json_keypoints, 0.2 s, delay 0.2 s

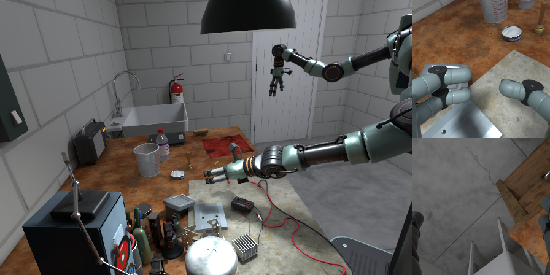R 657 -236 1092, 0 0 -100, 0 100 0, 126, tips 0 -75 146, 12 74 147, -12 74 147. L 543 612 985, 90 9 -43, -2 -97 -25, 27, tips 0 26 129, 12 -17 131, -12 -18 131. Camera 124 1151 1410, 57 -72 -39, -80 -60 -6
{"right": {"points": [656.9, -236.0, 1212.2, 656.7, -309.4, 1092.4, 656.7, -163.3, 1092.0], "thumb": [0.0, -74.9, 145.6], "index": [11.5, 73.6, 146.7], "middle": [-11.5, 73.6, 146.7]}, "left": {"points": [435.4, 601.3, 1037.0, 542.5, 589.6, 979.2, 543.6, 635.1, 991.0], "thumb": [0.0, 26.5, 129.5], "index": [11.5, -17.4, 130.9], "middle": [-11.5, -17.7, 130.7]}}

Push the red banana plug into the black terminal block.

{"right": {"points": [656.9, -236.6, 1212.0, 656.7, -309.7, 1092.0, 656.7, -163.6, 1091.9]}, "left": {"points": [490.1, 576.8, 1066.3, 566.7, 555.1, 974.4, 580.0, 589.7, 985.5], "thumb": [0.0, 19.5, 129.5], "index": [11.5, -16.8, 131.0], "middle": [-11.5, -16.7, 130.7]}}
